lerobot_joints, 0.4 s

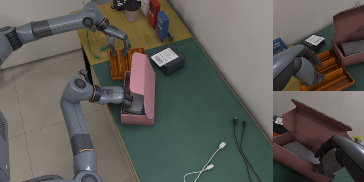R joints 63 13 -75 97 7 -98 110, 556 146 849, 36 15 -92, 90 -32 30, 17, tips 17 30 124, 25 64 124, 6 63 125, -14 64 121. L joints 20 69 -8 94 88 -63 7, 609 398 853, -4 -35 -94, -99 17 -2, 20, tips 17 -29 124, 25 -65 125, 6 -65 124, -14 -66 121. Torso joints 520. Base. Camera 402 -571 1861, 17 58 -79, 96 -28 0
{"right_j1.pos": 63.5, "right_j2.pos": 13.0, "right_j3.pos": -74.6, "right_j4.pos": 97.5, "right_j5.pos": 7.0, "right_j6.pos": -98.1, "right_j7.pos": 110.3, "right_grip.pos": 18, "right_thumb_x.pos": 17.1, "right_thumb_y.pos": 30.2, "right_thumb_z.pos": 123.7, "right_index_x.pos": 25.1, "right_index_y.pos": 64.0, "right_index_z.pos": 124.4, "right_middle_x.pos": 5.6, "right_middle_y.pos": 63.3, "right_middle_z.pos": 125.0, "right_ring_x.pos": -14.1, "right_ring_y.pos": 63.5, "right_ring_z.pos": 121.0, "left_j1.pos": 20.2, "left_j2.pos": 69.1, "left_j3.pos": -8.0, "left_j4.pos": 93.6, "left_j5.pos": 87.7, "left_j6.pos": -63.1, "left_j7.pos": 7.3, "left_grip.pos": 20, "left_thumb_x.pos": 16.9, "left_thumb_y.pos": -28.8, "left_thumb_z.pos": 123.8, "left_index_x.pos": 25.1, "left_index_y.pos": -65.0, "left_index_z.pos": 124.8, "left_middle_x.pos": 5.6, "left_middle_y.pos": -65.0, "left_middle_z.pos": 124.5, "left_ring_x.pos": -14.3, "left_ring_y.pos": -65.7, "left_ring_z.pos": 120.9, "t1.pos": 519.6, "forward.pos": 0.0, "left.pos": 0.0, "turn_left.pos": 0.0}

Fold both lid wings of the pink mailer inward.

{"right_j1.pos": 62.4, "right_j2.pos": 13.1, "right_j3.pos": -77.0, "right_j4.pos": 96.3, "right_j5.pos": 6.0, "right_j6.pos": -96.3, "right_j7.pos": 112.3, "right_grip.pos": 1, "right_thumb_x.pos": 17.1, "right_thumb_y.pos": 38.5, "right_thumb_z.pos": 123.7, "right_index_x.pos": 24.8, "right_index_y.pos": 57.0, "right_index_z.pos": 124.4, "right_middle_x.pos": 5.6, "right_middle_y.pos": 53.0, "right_middle_z.pos": 125.0, "right_ring_x.pos": -13.7, "right_ring_y.pos": 54.9, "right_ring_z.pos": 121.1, "left_j1.pos": 19.8, "left_j2.pos": 68.9, "left_j3.pos": -8.0, "left_j4.pos": 93.6, "left_j5.pos": 87.5, "left_j6.pos": -62.8, "left_j7.pos": 7.1, "left_grip.pos": 19, "left_thumb_x.pos": 16.9, "left_thumb_y.pos": -29.8, "left_thumb_z.pos": 123.8, "left_index_x.pos": 25.1, "left_index_y.pos": -64.0, "left_index_z.pos": 124.8, "left_middle_x.pos": 5.6, "left_middle_y.pos": -64.7, "left_middle_z.pos": 124.5, "left_ring_x.pos": -14.5, "left_ring_y.pos": -65.0, "left_ring_z.pos": 120.8, "t1.pos": 519.9, "forward.pos": 0.0, "left.pos": 0.0, "turn_left.pos": 0.0}
